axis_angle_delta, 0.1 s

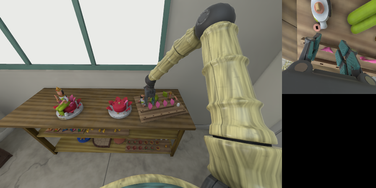R 747 -320 75, -5 0 -100, -9 -100 0, 51. Base. Head -19 38. Camera 132 -29 701, 75 -25 -61, -32 -95 0

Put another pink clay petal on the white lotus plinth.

position: -0.1 0.0 -0.8; rotation: 0.06 -0.97 0.24 0.2
